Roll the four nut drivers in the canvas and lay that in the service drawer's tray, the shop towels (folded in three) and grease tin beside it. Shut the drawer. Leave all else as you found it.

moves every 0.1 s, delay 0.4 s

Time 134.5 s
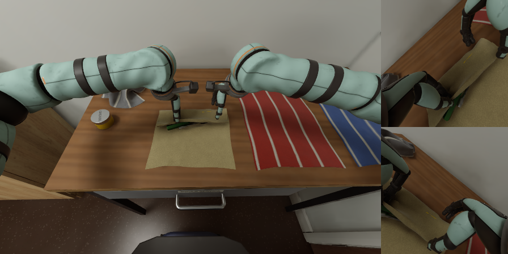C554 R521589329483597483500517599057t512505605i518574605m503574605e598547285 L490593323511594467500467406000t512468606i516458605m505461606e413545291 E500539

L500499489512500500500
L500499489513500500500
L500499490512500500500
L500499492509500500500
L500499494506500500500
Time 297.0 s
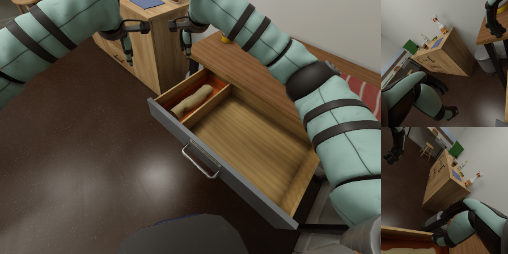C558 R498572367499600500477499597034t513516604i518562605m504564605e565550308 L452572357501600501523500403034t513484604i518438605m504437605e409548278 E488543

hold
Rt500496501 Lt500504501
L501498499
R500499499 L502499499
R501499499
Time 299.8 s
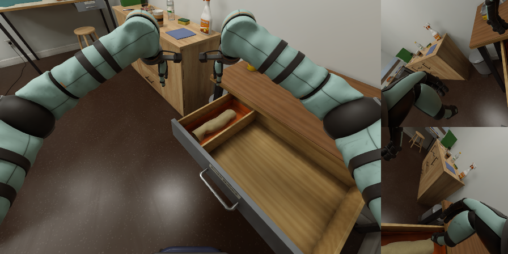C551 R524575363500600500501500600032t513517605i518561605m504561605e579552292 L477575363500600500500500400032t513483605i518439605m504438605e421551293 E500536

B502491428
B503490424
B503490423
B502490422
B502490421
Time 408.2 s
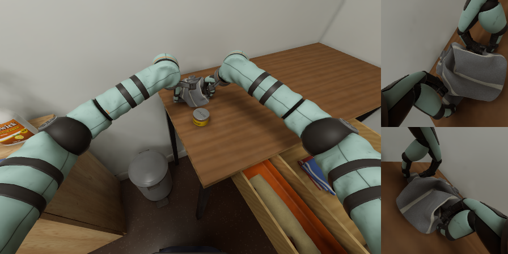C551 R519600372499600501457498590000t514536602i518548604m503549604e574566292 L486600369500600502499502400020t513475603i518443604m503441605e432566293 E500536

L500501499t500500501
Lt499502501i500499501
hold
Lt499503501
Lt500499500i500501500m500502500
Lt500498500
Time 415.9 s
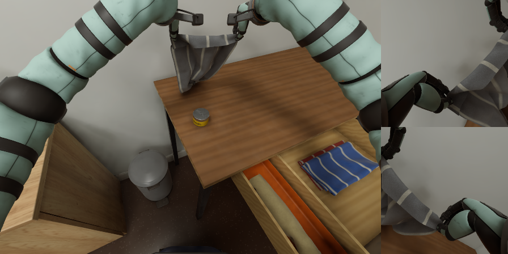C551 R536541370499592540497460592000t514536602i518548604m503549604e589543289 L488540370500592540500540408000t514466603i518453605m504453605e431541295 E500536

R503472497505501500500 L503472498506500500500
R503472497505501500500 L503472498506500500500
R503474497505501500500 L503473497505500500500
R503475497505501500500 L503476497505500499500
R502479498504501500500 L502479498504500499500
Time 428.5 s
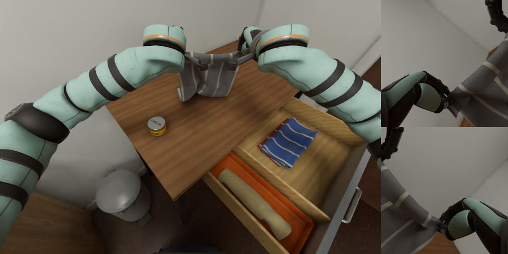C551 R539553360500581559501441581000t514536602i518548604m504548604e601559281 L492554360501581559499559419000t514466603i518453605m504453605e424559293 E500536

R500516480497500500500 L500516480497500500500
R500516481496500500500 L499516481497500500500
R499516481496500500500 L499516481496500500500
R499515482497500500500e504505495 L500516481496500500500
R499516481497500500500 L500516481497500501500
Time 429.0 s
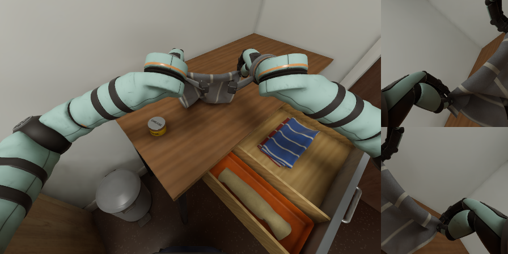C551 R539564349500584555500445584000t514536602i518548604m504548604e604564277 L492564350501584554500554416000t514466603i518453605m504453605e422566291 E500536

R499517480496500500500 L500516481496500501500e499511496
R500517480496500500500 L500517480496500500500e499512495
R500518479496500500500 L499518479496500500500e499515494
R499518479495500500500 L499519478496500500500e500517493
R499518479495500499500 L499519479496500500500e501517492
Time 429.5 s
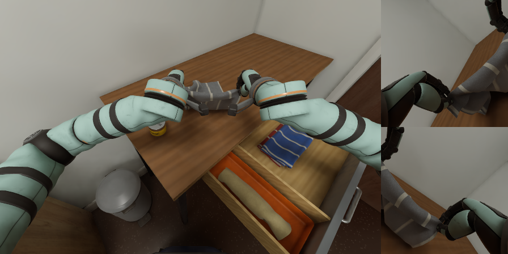C551 R539574339500587549500451587000t514536602i518548604m504548604e607568274 L492574339500587549499549413000t514466603i518453605m504453605e422574288 E500536

R499517480496500499500 L500517480496500500500e501515492
R499516481497500500500 L500516481496499500500e502514493
R499514484497500500500 L500514484496499500500
R499511487497500500500 L500511487497500500500
R499507490 L499507490
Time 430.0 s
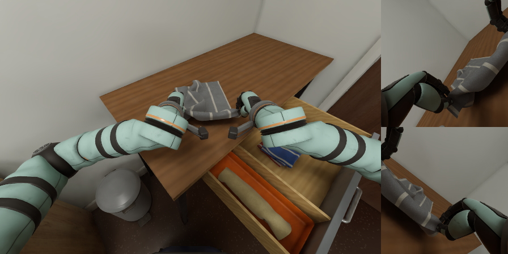C551 R539584328500591542500458591000t514536602i518548604m504547604e609573270 L492584328501590543499543410000t514466603i518453605m504453605e422583284 E500536

R500504493498501500500 L499504493499500501500
hold
R499499499 L500499498499500500500
hold
L499499499
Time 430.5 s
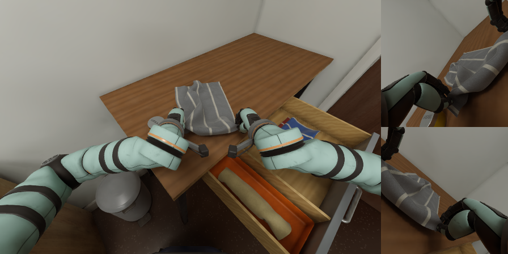C551 R539591321500593538501462593000t514536602i518548604m504547604e610577267 L492591321500593538499538407000t514466603i518454605m504453605e422589281 E500536

hold
hold
hold
hold
L500498499
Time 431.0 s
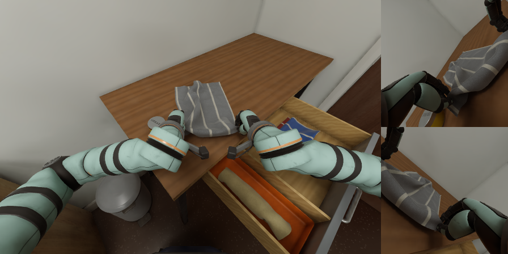C551 R538592321500593537501463593000t514536602i518548604m504547604e610577268 L491592321500593537499537407000t514466603i518454605m504453605e422589281 E500536

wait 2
R500498498498500500500 L500497498498500500500
R500497498495500500500 L499497498495500500500
R500496497491500500500 L499496497492500500500
R500496497488500500500 L499496497488500500500e507499502
R501495497486500500500 L498496497486500500500e504490507
R501495497484500500500 L498495497485500500500e499481511
R500496497484500500500 L499495497484500500500e496474514
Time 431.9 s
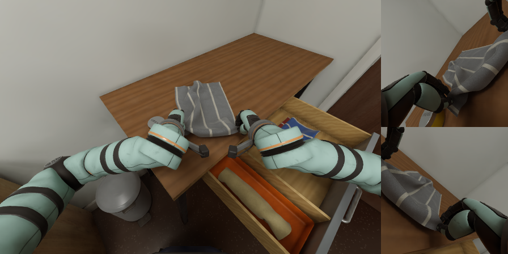C551 R539591320500595532501468595000t514536602i518548604m504547604e609575269 L491591321500595532499532405000t514466603i518454605m504453605e425590281 E500536

R500497497485499500500 L499496497484500500500e493471513
R500498497485499500500 L499497497485500500500e493472511
R500498498485500500500 L499497497485500500500e494474509
R499499498485501500500m500498500 L499499498484500500500e495476508
R499499499484500500500 L499499498484500500500
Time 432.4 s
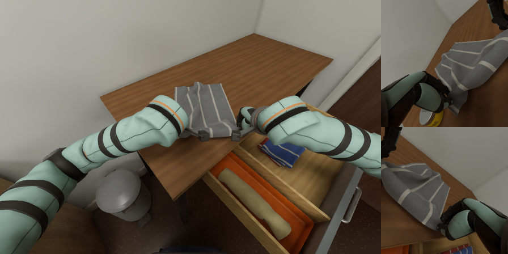C551 R539591318500600505501495600000t514536602i518548604m504547604e608568273 L491590319500600505499505400000t514466603i518454605m504454605e424579287 E500536

R499499499485500500500 L499499498485500499500
R500499498487500500500 L500499499487500499500
R500499498490500500500 L500499499490500500500
R499499499494500500500 L500499498494500500500
R499499499497500500500
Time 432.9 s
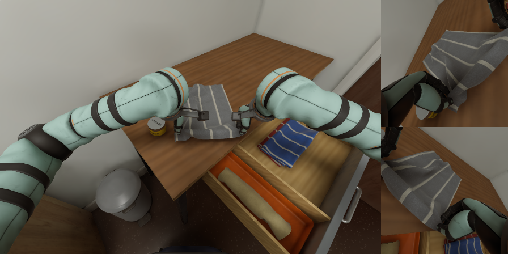C551 R539591317500597475501525597000t514536602i518548604m504547604e606561277 L491590317499597475499475403000t514466603i518454605m504454605e422567291 E500536

L499498499499500500500
L499498499
hold
hold
R500500499 L499500500
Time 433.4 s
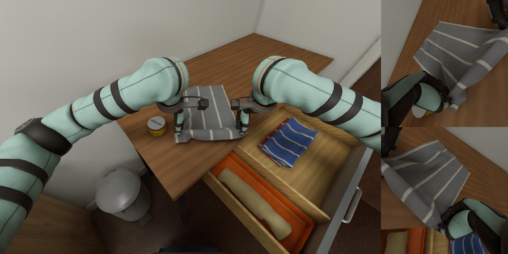C551 R539591316500593462501538593000t514536602i518548604m504547604e605559278 L491591316500593463499463407000t514466603i518454605m504454605e423565291 E500536

R500502500 L499502500
R499504502 L500504501
R499505502 L500506502
R500506502 L500506503
R500506503 L499506503501500500500
R500506503503500500500 L499506502503500500500
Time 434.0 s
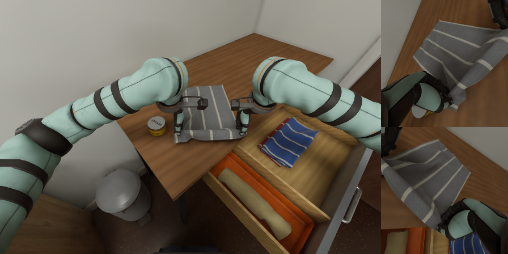C551 R539592316500593463501537593000t514536602i518548604m504547604e604560278 L491592317499593462499462407000t514466603i518454605m504454605e423566291 E500536

R499506501506500500500 L500506501506500500500
R499504500508500500500 L500504500508500500500
R500502500509500500500 L499502500509500500500
R500500499508500500500 L499501499507500500500
R499499498505500500500 L500500498505500500500
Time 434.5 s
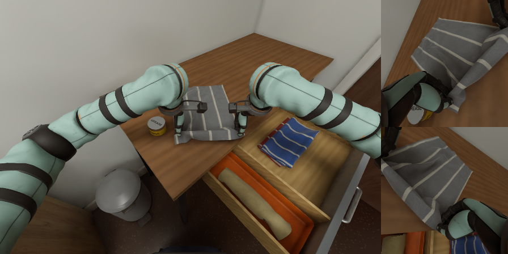C551 R539597318500594466500534594000t514536602i518548604m504547604e604564277 L491596319499594466499466406000t514466603i518454605m504454605e423571290 E500536

R499499499504500500500t500503499i500497499m500499499 L500499499504500500500t500494498i499504498m500501499
R500499499503500500500t499495502i500502501m500503501 L500498499504500500500t499501500i499499500m500498500
R500498499503500500500t499489502i500505501m500507501 L499498498503500500500t499509501i499493501m500493501
R499497498503500500500i500505501m500506501 L499498498503500500500t499507502i500495501m500495501
R499497498503500500500t500488501i500508500m500508500e498506499 L499498498503500500500t500512501i500491500m500491500
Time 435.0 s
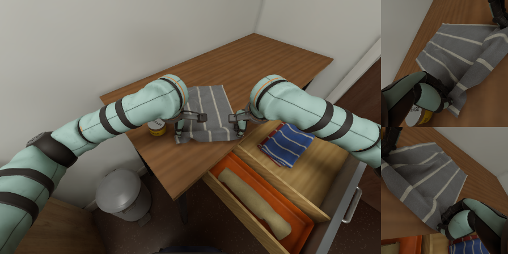C551 R539598319500597478501522597000t514536602i518548604m504547604e606567275 L491598319499597477499477403000t514466603i518454605m504454605e422574289 E500536

R500498499503500499500t500496500i500503500m500502500 L499498498503500500500t500504500i500498500m500498500
R500498499503500499500t500493500i500507500m500506500 L500497499503500500500t500507500i500493500m500494500
R499498498503500500500t500497500i500503500m500503500 L500497499503500499500t500502500i500498500m500499500
R499496498503500500500t500494500i500506500m500506500 L500495499503500499500t500506500i500493500m500494500
R499493499503500500500t500497500i500502500m500503500 L499493499503500500500t500502500i500498500m500498500
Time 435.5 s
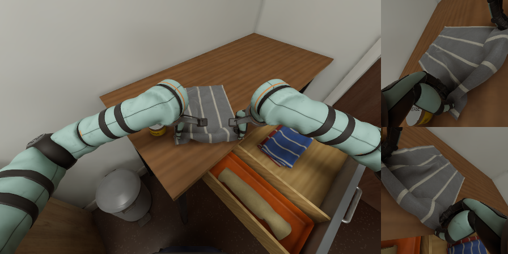C551 R539597319500599484501516599020t513523604i518555605m504555605e606569275 L491598319499599484499484401018t513476605i518445605m504445605e422575288 E500536

R500490500503500500500t500496500i500504500m500504500 L499490499503500500500t500505500i500495500m500495500
R500488500503500500500 L500488500503500500500t500502500i500499500m500498500
R499486500503500500500t500497500i500503500m500503500 L500487500503500500500t500505500i500496500m500496500e503496502
R499486502503500500500t500497500i500503500m500503500 L500486501503500500500t500502500i500498500m500498500e503496502
R500485507503500500500t500496500i500503500m500504500 L500484506503500500500t500505500i500495500m500495500e504495503
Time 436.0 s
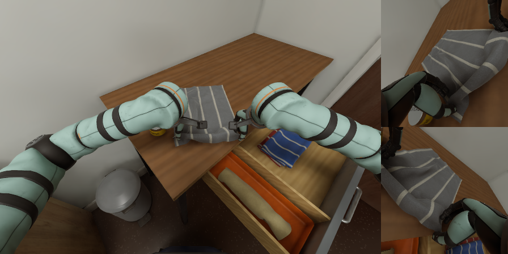C551 R539596319500599489501511599030t512518604i518561605m504561605e607568274 L491596320500599489499489401027t513481604i518440605m504441605e421574288 E500536

R500483512504500500500 L499484512503500500500t500502500i500498500m500498500
R499482518504500500500t500495500i500504500m500504500 L499483518504500500500t500505500i500495500m500495500
R499483521503500500500t500497500i500503500m500502500 L500482521504500500500t500502500i500498500m500498500
R500486518503500500500t500496500i500504500m500503500 L500486518503500500500t500505500i500496500m500496500
R500490513503500500500 L499490513503500500500
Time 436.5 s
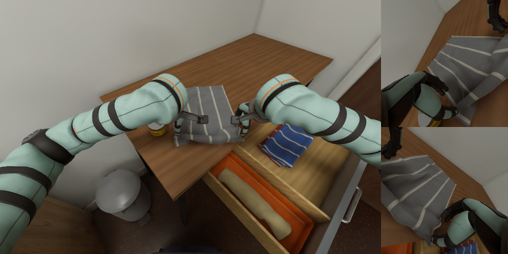C551 R539589322500600495501505600039t512514604i518565605m504566605e606565276 L491589322500600494499494400037t512485604i518435605m504435605e422571290 E500536

R499493506 L500494506
R499496501
hold
L499498498
R499499498 L499499498
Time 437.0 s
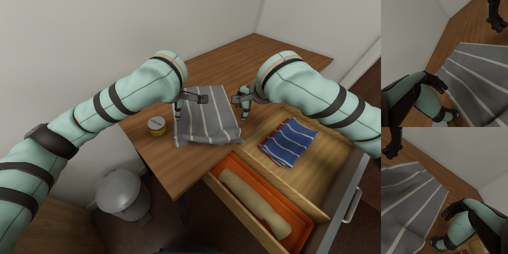C551 R539582332500600500500500600048t512509604i518570605m503569605e603563278 L491582332500600500499500400047t512491605i518431605m503431605e425568291 E500536

R497502496500499500500 L500502492500498500500
R495505492501497500500t501499500i500501500m500501500 L500505485501497500500
R493509488501495500500 L500509479501495500500e498505498
R491513486501494500500e498517496 L501513474501494500500e497503498
R491514487501495500500m500501500 L501514476500495500500e495496500
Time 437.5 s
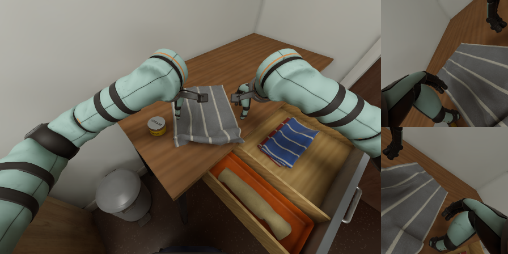C551 R539583331500600500500500600049t512509604i518570605m503570605e603564278 L491583331500600500500500400048t512491604i518430605m503431605e424568291 E500536

R493514489500496500500 L501513482500496500500e495492501
R496513493 L501512489e498498500
R499511496 L500511494e500507498
R500511498 L500511496
R499510498 L500510497
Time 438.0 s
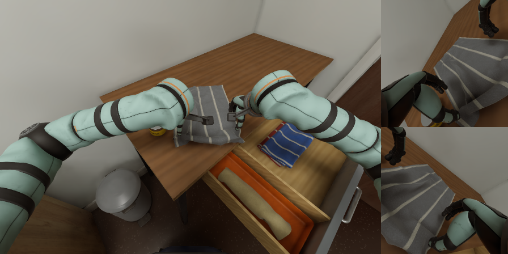C551 R535590326500600502491498600050t513508604i518571605m503571605e603571276 L492590320500600502509502400048t512491604i518430605m504431605e422567291 E500536

R499509498 L500509498
R500508498 L500508498
R500506499 L500506498
R499503499 L500503498
hold
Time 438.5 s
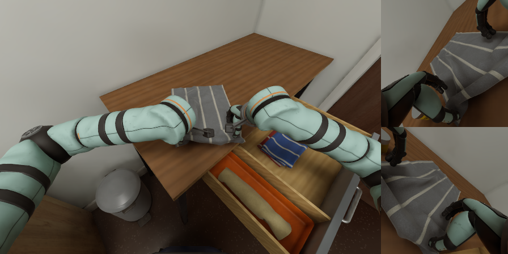C551 R535597325500600501490499600050t513508604i518571605m503571605e604575274 L492597319500600502510502400048t512491604i518430605m504431605e422571289 E500536

R500499498
L500498499
hold
hold
R499499500
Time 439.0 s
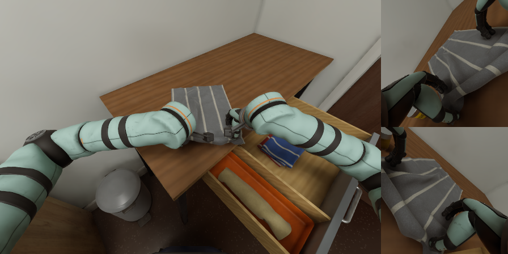C551 R535599324500600501490499600050t513508604i518571605m503571605e604576273 L492599318500600502510502400048t512491604i518430605m504431605e422573289 E500536

L499499499
hold
R500499498t500498500i500502500m500502500 L500499499t501502500i500498500m500498500
R500500498 L500499498
L499499497i500498500m500498500
R500500499t500496500i500503500m500502500 L498499497t500503500i500497500m500497500
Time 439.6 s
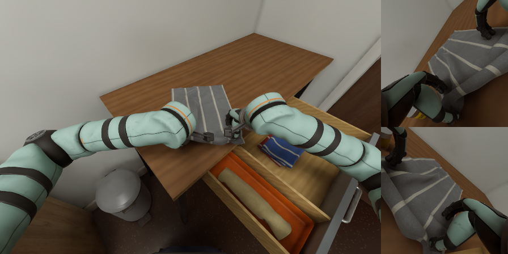C551 R535599325500600501490499600050t513508604i518571605m503571605e604577273 L492599318500600502510502400048t512491604i518430605m504431605e422573289 E500536

Ri500501500
R501500498t500493500i500504500m500504500 L498499498t500505500i500496500m500496500
Rt500496500i500501500m500502500 L498499497i500498500m500498500
Rt499493500i500504500m500505500 Lt500506500i500496500m500496500
Rt499496500i500501500m500503500 L499499498i500498500m500496500
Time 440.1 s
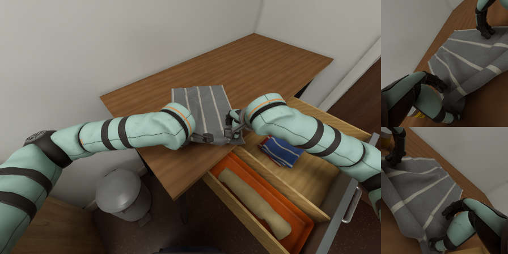C551 R535600325500600501490499600055t513506604i518574605m503573605e604577273 L492600318500600502510502400054t513494605i518427605m503427605e421573289 E500536

R500500498t500493500i500504500m500506500 L498499498t500507499i500496500m500494500
R501500498i500502500 L498499497m500494500
Rt500493500i500505501m500507501 Lt500507499i500496500m500494500
Ri500503500 L499499497i500497500m500495500
R500500498t500494499i500504500m500507500 Lt500505500i500496500m500494500
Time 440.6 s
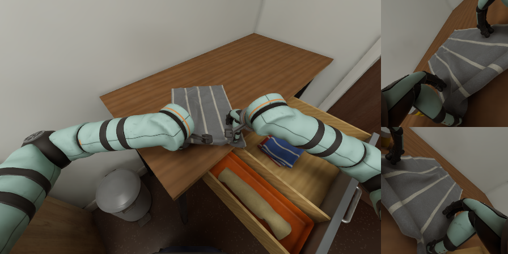C551 R535600324500600501490499600065t512499604i518577605m503577605e604577273 L491600317500600502510502400064t513500605i518423605m503423605e420573289 E500536

Rt501494498i500504499m500509499 L498499498t500504500
R501500499i500503500m500509499 L498499498t500504499i500497500m500495499
R501500499 L499500498t500502499
R500500499t501499500 Lt499500500m500498500
Rm500503500 L500499498m500501500
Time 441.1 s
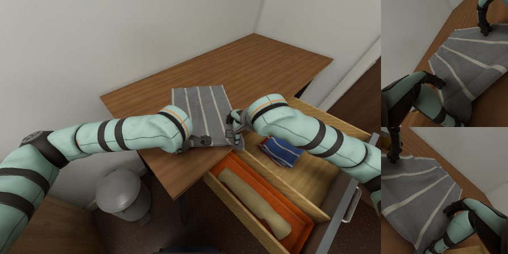C551 R536600324500600502490498600078t512493604i518583605m503583605e605577273 L491600317500600502510502400080t513508604i518417605m503414605e420573289 E500536

Rt501502500m500502500 Lt499498501m500503501
Rt500503500m500501500 Lt500497501
Rt500506502i500495501m500496501 Lt500499500i500502500
Rt500511503i499491501m500493501 Lt500493502i500506501m500504501
Lt500487503i499509502m500506501
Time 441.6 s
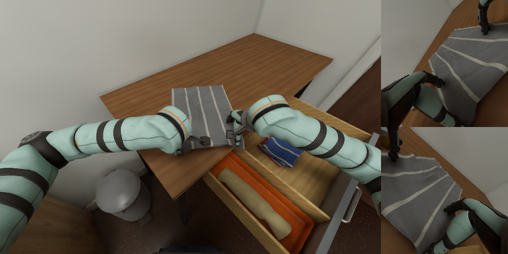C551 R536600324500600502490498600081t513489603i518585605m504589605e605577272 L490600316500600502510502400080t512510603i518415605m503411605e419573289 E500536

Rt501508502i500496500m500495500 Lt501486503i500509501m500507500
Rt501505502 Lt501491502i500505500m500505500
Rt501503501i500501500 Lt501497501i500500499m500501500
Lt500499500
Rt501503501 Lt501500500
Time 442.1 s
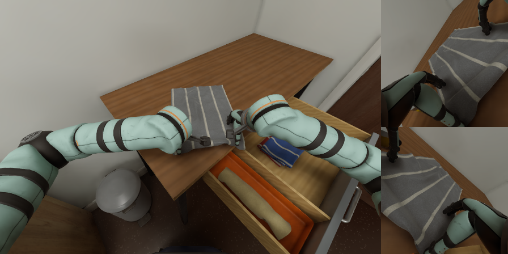C551 R536600324500600501490499600074t512494604i517578606m504584606e605577273 L490600316500600502510502400073t512505605i518421607m504416606e420573289 E500536

Ri500501499
R500499499t501502500i500502499m500501500 L499498499t500501500i500498500
R500495499i500504499 L499495499i500496500m500499500
R499491499501500500500t501501500i500505500m500502500 L500491499t500503499i500494499m500497499
R499487499m500499500 L500487499t500503499m500500499
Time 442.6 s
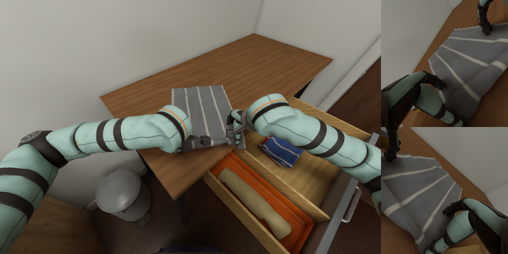C551 R536600324500600501490499600074t512493604i517578606m504582605e605577273 L490600316500600501510501400069t512503605i518423606m504419606e420572289 E500536

R500486501t500502500i501500500 L500486501t500501500i500499500
R500486504t500501500i500499500m500499500 L500486505t500496501i500504501m500503500
R499486508t500505500i500496500m500495500 L500486511500499500500t500497500i500503500m500503500
R499486512t500505500i500495500 L500487517t500496500i500504500m500505501
R500488514t500510500i500490500m500495500 L500488519t500493499i500508499m500506500e506503500
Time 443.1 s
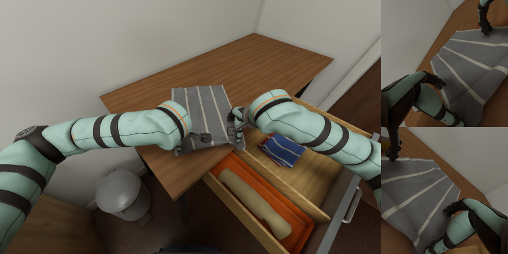C551 R536595324500600502490498600075t513495605i518583605m504582605e605574273 L490595316500600502509502400075t513506605i518417605m504418605e420568290 E500536

R500488515t500505500i500496500m500495500 L500488520t500491499i500504499m500505500e507505500
R500490513t500504500i500496500m500495500 L500490517t500491500i500504500m500505500
R499493509t500504500i500496500m500495500 L500493512t500497500i500504500m500505500
R499495505t500504500m500495500 L500495506i500503500m500501500
Rt500502500i500499500m500499500 Lt500496500i500505500m500501500
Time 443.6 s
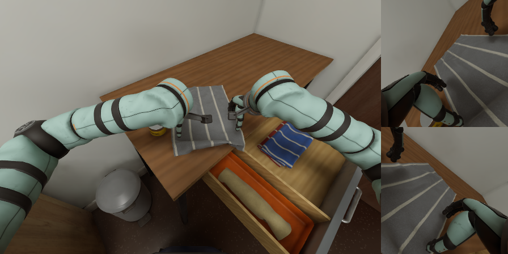C551 R536589331500600501490499600059t513504605i518574606m504576605e603570277 L491589326500600501510501401058t513496605i518426605m504424605e422567291 E500536

Rt500507500i500496500m500497500 Lt500499500i500501500m500502500
Rt500501500i500499500m500499500 Lt500498500i500503500m500502500
Rt500506500i500495500m500497500 Lt500501500i500499500m500501500
R500504499t500498500i500501500m499500500 L500504499m500501500
R500512499m499500500 L500512499i500499500
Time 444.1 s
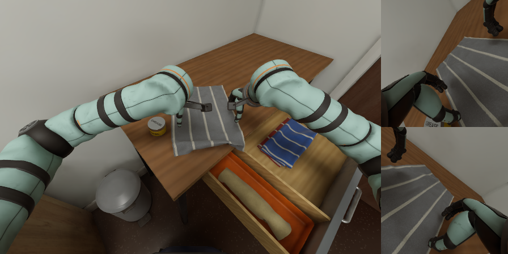C551 R536588334500600502490498600048t513510605i518570606m504570605e601569278 L491587330500600502510502401049t513491605i517430605m504429605e423566291 E500536

R500518499m500501500 L499518499
R499521499 L499521499
R499518498 L500518498
R500512498 L500511498
R500506499 L499506499
R499503499 L499503499
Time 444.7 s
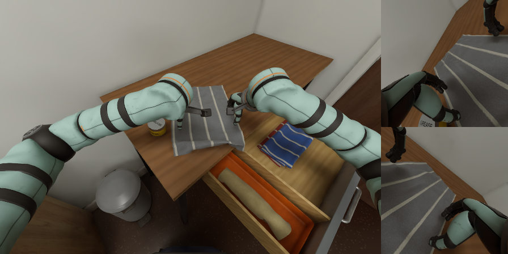C551 R536594334500600502490498600048t513509605i518570606m503570605e601574276 L491594330500600501510501401049t513492605i517430605m504430605e423572289 E500536

L499501499
hold
R500499499 L500499499
hold
Lt500499500
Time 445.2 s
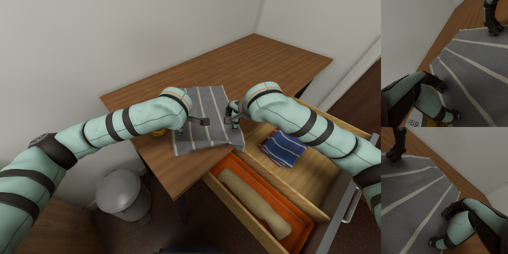C551 R536600334500600502490498600049t512509605i518570606m503570605e601577275 L491599330500600502510502401049t513492605i517430605m504430605e422575288 E500536

R500500499 L500499498
L500500498
R500501499 L500501499t500499499
Rt500500499m500499500 Li500501500
Rt500503500i500498500 Lt500497500i500502500m500501500
R499502500t500509500i500495500m500497500 L499501499t501492500i500506500m500503500
Rt501514499i500492499m500495499 Lt501486499i500509499m500505499
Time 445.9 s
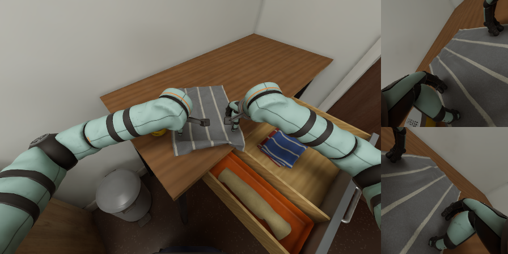C551 R536600334500600502490498600048t513509605i518570606m503570605e602577275 L491600330500600501510501401048t512491605i517430605m504430605e423575289 E500536

Ri500493499 Li500508499m500505499
Rt501513498i500493499m500495499 Lt501488498i500507499m500506499
R500501500t500507499m500496500 L500502501t500494499m500505500
Rt500502500i500498500 L500501500t500499500i500501500
Rt500499501m500498501 Lt500502501i500500501m500502501
Rt500497501i500501501 Lt500503501i500499501
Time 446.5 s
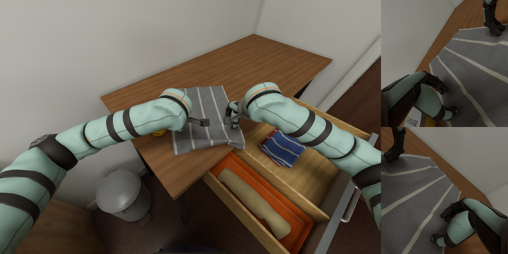C551 R536600335500600501490499600032t513519604i518562605m504565604e601577276 L491600330500600501510501401031t513481603i517439604m504435604e423575289 E500536

R500501499t500495501i500502500m500501500 Lt500505502i500497501m500499501
Rt500492501i500504500m500502500 L499502499t500508502i500494501m500497501
Rt499491501i500505500m500503500 Lt500508501
Rt499490501 L500502499t499509501i501494500m500497500
Rt499490501m500502501 L500502499t499510501m500497500
Rt500490501 L500501499t499509501i501496500
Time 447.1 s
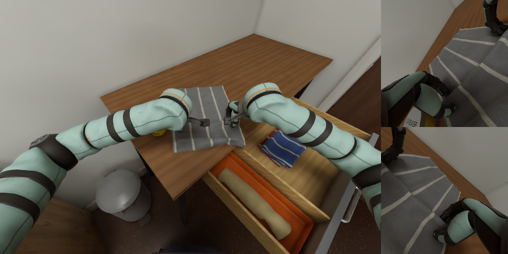C551 R536600335500600502490498600027t513522603i518561605m504562605e601577275 L491600330500600502510502401026t513478604i517440605m504438605e423575289 E500536

Rt500493501 Li500500501m499500500
Rt500500501m500499500 Li500502500m500502500
Rt501507500i500497500m500498500 Lt501497500m500501500
R499501498t501512498i500494499m500497499 Lt501490499i499505499m500502500
Rt501514497i500492499m500496499 L499502499t501485498i499507499m500503500
Rt501513497i500493499m500496499 Lt501485497i499507499m500504499
